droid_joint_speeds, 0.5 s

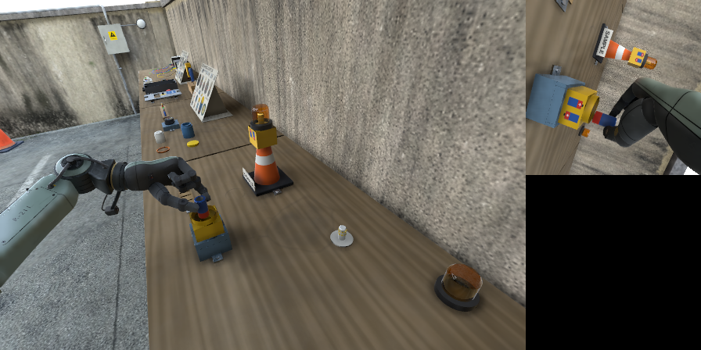R joints -60 -6 110 -69 -70 -5, 486 230 157, 68 -65 -35, 71 71 4, 10, tips 20 35 148, 21 73 150, 9 54 75, -13 51 68. Torso joints 763. Base. Camera 559 -261 503, 14 84 -53, 97 -22 -9

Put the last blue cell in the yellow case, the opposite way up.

[0.00, -0.01, -0.11, -0.04, 0.04, 0.12, 1.00, 0.000, 0.000, 0.000, 0.000, 0.000, 0.000, 0.000, 0.000, 0.000, 0.000, 0.000, 0.000, 0.000, 0.000, 0.000, 0.000]
